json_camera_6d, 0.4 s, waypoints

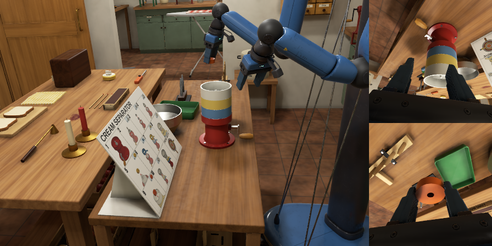R 119 -303 1589, -17 82 54, -52 39 -76, 49. L 225 -138 1177, -14 60 79, -93 20 -32, 60. Base. Camera 664, -6 -90 -42
{"right": {"position": [0.119, -0.303, 1.589], "rotation": [0.834, 0.412, -0.367, -0.525, 0.387, -0.758], "gripper": 0.049}, "left": {"position": [0.225, -0.138, 1.177], "rotation": [0.346, 0.776, -0.528, -0.928, 0.200, -0.315], "gripper": 0.060}, "base": [0.000, 0.000, 0.000]}

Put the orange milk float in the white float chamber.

{"right": {"position": [0.119, -0.268, 1.462], "rotation": [0.972, 0.235, -0.009, -0.113, 0.429, -0.896], "gripper": 0.039}, "left": {"position": [0.225, -0.138, 1.177], "rotation": [0.346, 0.776, -0.527, -0.928, 0.200, -0.315], "gripper": 0.060}, "base": [0.000, 0.000, 0.000]}
